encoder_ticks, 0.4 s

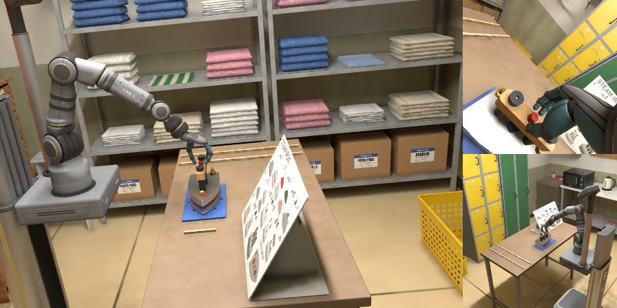R joints 33 11 34 120 -20 15 17, 502 6 155, 0 0 -100, 100 -1 0, 24, tips 13 21 104, 20 57 105, 4 57 105. Torso joints 578. Base. Camera 641 -1437 728, -2 93 -36, 100 -1 -9
2426,2168,2436,3414,1815,2220,2241,24,13,21,104,20,57,105,4,57,105,578,0,0,2048

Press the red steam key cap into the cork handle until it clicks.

2471,2139,2479,3400,1885,2257,2177,29,13,17,104,20,61,105,5,61,105,578,0,0,2048
